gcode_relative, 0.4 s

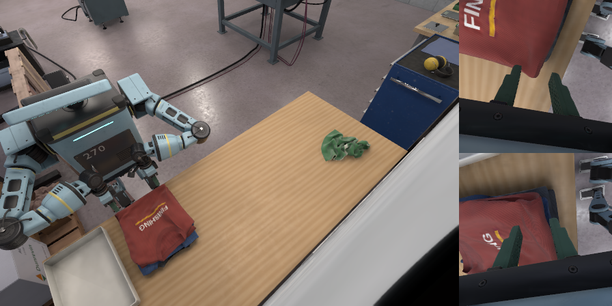R 255 -117 155, 21 0 -98, -98 -1 -21, 40. L 252 105 154, 21 0 -98, -98 -2 -21, 40. Base. Camera 1001 43 1207, -48 36 -80, 63 78 -3

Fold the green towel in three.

T1 G91 G1 X17.0 Y-4.1 Z15.2 A-0.2 B1.5 C0.0 S40.0
T2 G91 G1 X15.1 Y2.9 Z14.7 A1.2 B1.2 C0.0 S40.2
